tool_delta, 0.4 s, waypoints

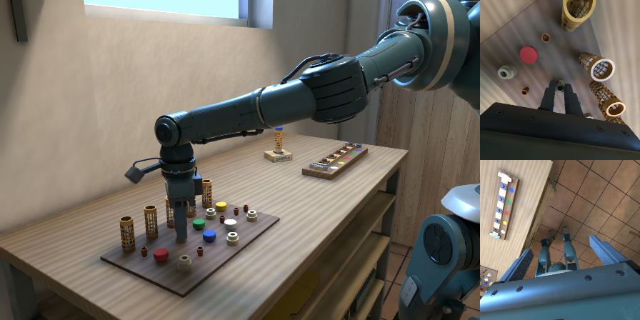R 661 16 1157, 0 100 0, 100 0 9, 110. L -120 358 687, 0 100 1, -26 -1 97, 18. Base. Camera 392, 0 29 96, 100 0 0

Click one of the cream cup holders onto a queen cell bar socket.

R500500500 L463536465500500503498 B500500500
